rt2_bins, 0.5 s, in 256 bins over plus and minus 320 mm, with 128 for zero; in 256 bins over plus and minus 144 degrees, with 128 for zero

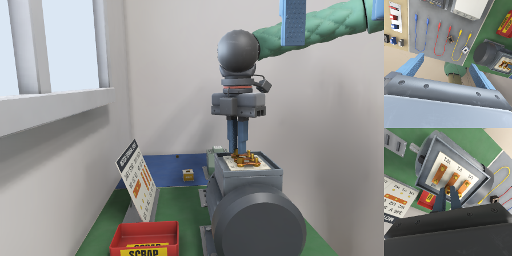R 698 -42 240, 0 0 -100, -66 75 0, 12. L 734 350 432, 0 0 -100, 0 -100 0, 110. Base. Camera 861 558 389, -10 -98 -16, -99 11 -3

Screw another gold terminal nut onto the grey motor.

0 128 128 126 128 128 128 255 128 128 128 128 128 128 0 128 128 128
